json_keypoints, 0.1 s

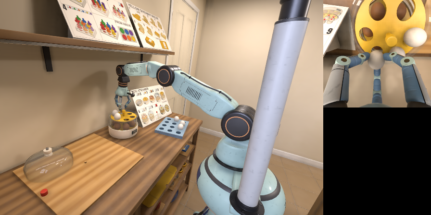R 715 -105 176, 12 -2 -99, 50 87 4, 35, tips 0 -28 146, 20 12 146, -22 13 146. Base. Camera 21 619 540, 43 -83 -34, -87 -49 8
{"arm": {"points": [700.8, -102.9, 295.1, 701.6, -129.3, 174.9, 729.2, -81.5, 177.2], "thumb": [0.0, -27.6, 146.1], "index": [20.4, 12.2, 145.9], "middle": [-22.0, 12.9, 145.9]}, "base": [0.0, 0.0, 0.000]}

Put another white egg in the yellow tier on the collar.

{"arm": {"points": [699.1, -98.9, 286.8, 705.4, -122.1, 167.5, 725.8, -87.4, 168.6], "thumb": [0.0, -17.7, 142.8], "index": [7.6, 5.1, 140.0], "middle": [-9.0, 5.7, 140.7]}, "base": [0.0, -0.2, 0.000]}
